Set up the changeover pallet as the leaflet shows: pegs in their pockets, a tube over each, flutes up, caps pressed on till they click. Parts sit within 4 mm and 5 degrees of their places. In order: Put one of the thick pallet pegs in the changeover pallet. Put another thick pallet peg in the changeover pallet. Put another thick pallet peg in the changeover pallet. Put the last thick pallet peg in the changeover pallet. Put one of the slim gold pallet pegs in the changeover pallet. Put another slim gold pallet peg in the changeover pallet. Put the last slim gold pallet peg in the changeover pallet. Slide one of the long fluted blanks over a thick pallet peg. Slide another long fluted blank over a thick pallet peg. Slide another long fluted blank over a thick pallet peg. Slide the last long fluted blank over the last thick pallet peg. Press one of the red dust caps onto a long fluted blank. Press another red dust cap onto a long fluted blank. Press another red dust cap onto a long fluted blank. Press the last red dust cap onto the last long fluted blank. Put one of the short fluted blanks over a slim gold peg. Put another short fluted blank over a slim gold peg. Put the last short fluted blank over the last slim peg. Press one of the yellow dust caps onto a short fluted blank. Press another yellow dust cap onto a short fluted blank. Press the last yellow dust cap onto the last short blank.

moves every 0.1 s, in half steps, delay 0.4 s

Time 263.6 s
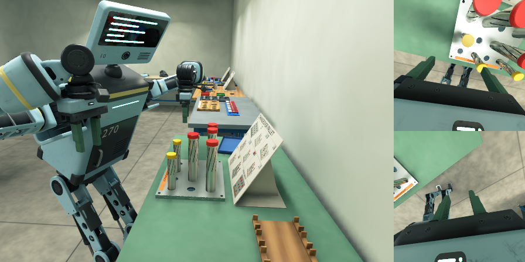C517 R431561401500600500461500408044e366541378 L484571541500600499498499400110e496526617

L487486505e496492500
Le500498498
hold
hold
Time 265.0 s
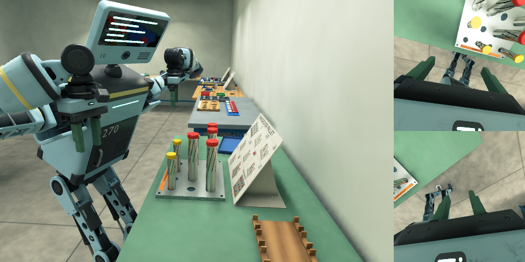C517 R430561401500600500461500408044e366541378 L473558545500600499498499400110e493520618

done
